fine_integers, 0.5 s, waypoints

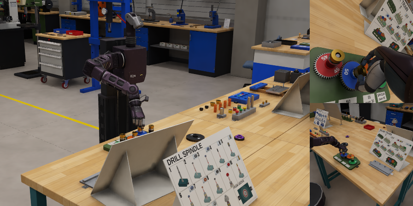R 585 -274 939, 0 0 -100, 96 -27 0, 13, tips 9 22 90, 14 57 92, 5 37 54, -8 33 49, -18 33 44. Base. Camera 2223 -1353 1671, -78 56 -29, 58 82 2
58464,-27408,93893,-24995,-19009,-52,1277,894,2152,9012,1442,5683,9152,522,3694,5384,-791,3320,4866,-1781,3295,4404,0,0,0

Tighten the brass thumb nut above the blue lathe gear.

58356,-27607,93517,-26475,-16903,-43,0,1770,3944,8214,1863,3783,8154,522,3796,5312,-887,3508,4699,-1802,3490,4241,0,1,-2
